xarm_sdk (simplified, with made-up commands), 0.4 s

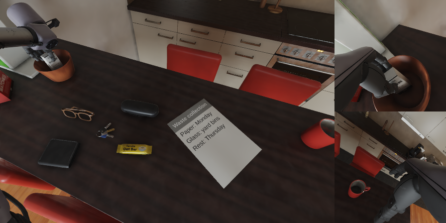R 619 -401 334, 0 0 -100, 100 0 0, 96, tips 15 -12 123, 26 105 124, 5 106 125, -16 106 122, -40 102 103. L 462 780 98, 0 0 -100, -4 -100 0, 21, tips 14 -29 124, 22 -65 125, 5 -65 125, -12 -64 122, -31 -60 109. Base. Camera 220 34 550, 47 26 -84, 49 -87 0
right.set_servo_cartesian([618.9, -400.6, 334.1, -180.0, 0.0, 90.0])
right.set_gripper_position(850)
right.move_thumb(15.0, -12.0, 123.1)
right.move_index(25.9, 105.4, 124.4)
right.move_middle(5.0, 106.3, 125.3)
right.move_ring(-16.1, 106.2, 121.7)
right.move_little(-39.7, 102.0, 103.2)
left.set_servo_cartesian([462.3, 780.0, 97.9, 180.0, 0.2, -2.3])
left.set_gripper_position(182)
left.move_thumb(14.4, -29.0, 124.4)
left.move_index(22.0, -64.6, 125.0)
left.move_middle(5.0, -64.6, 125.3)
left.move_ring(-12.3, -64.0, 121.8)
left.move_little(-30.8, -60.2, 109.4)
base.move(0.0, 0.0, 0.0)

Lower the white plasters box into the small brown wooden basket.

right.set_servo_cartesian([618.9, -400.5, 334.0, -180.0, 0.0, 90.0])
left.set_servo_cartesian([462.3, 780.1, 90.9, 180.0, 0.1, -2.3])
left.set_gripper_position(49)
left.move_thumb(14.8, -39.4, 122.1)
left.move_index(21.6, -59.2, 123.8)
left.move_middle(5.0, -61.7, 124.3)
left.move_ring(-12.3, -62.0, 121.1)
left.move_little(-31.0, -60.6, 109.4)
base.move(0.0, -0.1, 0.0)
